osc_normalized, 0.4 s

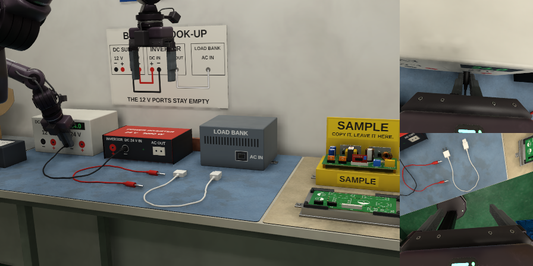R 419 -296 343, 0 0 -100, 0 -100 0, 110. L 604 313 52, 47 12 -87, 25 -97 0, 14. Base. Camera -481 -1104 468, 78 58 -23, 59 -81 -4

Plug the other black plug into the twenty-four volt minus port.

[-0.006, -0.001, 0.002, 0.000, 0.000, 0.000, -1.00, -0.002, 0.002, 0.004, -0.003, 0.006, 0.000, 0.38, -0.002, 0.000, 0.000]
